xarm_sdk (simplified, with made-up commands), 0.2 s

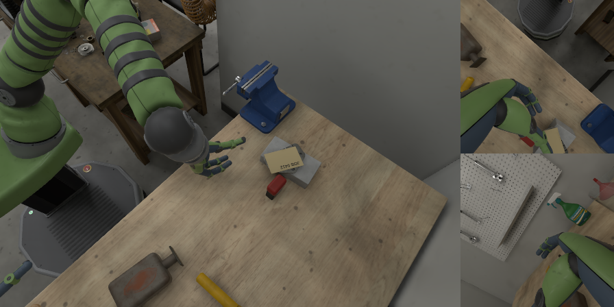R 601 18 224, 31 95 -2, 95 -31 -2, 118, tips 15 -28 141, 23 110 144, 6 110 144. L 630 490 171, 23 80 -55, 15 53 83, 61, tips 15 -3 146, 23 -78 144, 6 -79 144. Camera 839 259 748, -32 34 -88, 73 68 0
right.set_servo_cartesian([600.6, 18.4, 224.4, -127.0, -88.5, 19.0])
right.set_gripper_position(850)
right.move_thumb(15.1, -27.7, 140.8)
right.move_index(23.2, 110.2, 143.8)
right.move_middle(6.2, 110.4, 143.8)
left.set_servo_cartesian([629.8, 490.5, 171.1, 123.6, 0.0, 163.9])
left.set_gripper_position(436)
left.move_thumb(14.5, -2.9, 145.7)
left.move_index(22.9, -78.1, 143.9)
left.move_middle(5.7, -78.7, 144.0)

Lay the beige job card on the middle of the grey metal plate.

right.set_servo_cartesian([600.7, 18.4, 224.3, -126.2, -88.6, 18.1])
left.set_servo_cartesian([628.4, 488.8, 172.4, 124.0, 0.0, 163.7])
left.set_gripper_position(435)
left.move_thumb(14.7, -3.2, 145.7)
left.move_index(22.9, -77.8, 143.8)
left.move_middle(5.6, -78.2, 143.9)
